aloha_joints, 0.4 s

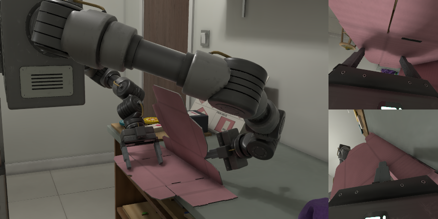R joints 72 35 -105 74 -31 52 124, 512 -121 878, -30 86 -42, 14 -39 -91, 0. L joints 55 37 -94 117 -35 -19 55, 364 37 817, 1 -68 -73, 100 -1 2, 99. Torso joints 765. Camera -58 -1097 1264, 39 90 -22, 92 -39 2
[0.968, 0.639, -1.637, 2.041, -0.614, -0.328, 0.967, 0.90, 1.259, 0.602, -1.825, 1.292, -0.542, 0.910, 2.168, 0.00, 0.765]

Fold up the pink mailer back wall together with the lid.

[0.971, 0.630, -1.641, 2.023, -0.628, -0.315, 0.982, 0.91, 1.255, 0.641, -1.843, 1.443, -0.569, 0.712, 2.170, 0.00, 0.764]
